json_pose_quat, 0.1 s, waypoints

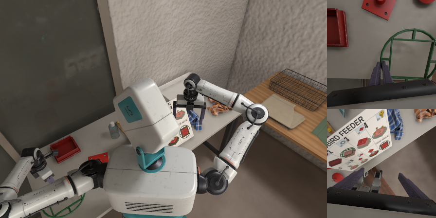R 413 -152 299, 0 0 -100, 0 -100 0, 128. L 136 546 79, 0 0 -100, -61 -79 0, 8. Base. Camera -359 -70 1120, 72 4 -69, 6 -100 0
{"right": {"position": [0.413, -0.152, 0.299], "rotation": [0.000, -1.000, 0.000, 0.000], "gripper": 0.128}, "left": {"position": [0.136, 0.546, 0.079], "rotation": [0.001, 0.947, -0.322, 0.003], "gripper": 0.008}, "base": [0.000, 0.000, 0.000]}

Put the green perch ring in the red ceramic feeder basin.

{"right": {"position": [0.414, -0.151, 0.299]}, "left": {"position": [0.146, 0.558, 0.081], "rotation": [0.001, 0.962, -0.272, 0.003], "gripper": 0.000}, "base": [-0.001, 0.000, 0.000]}
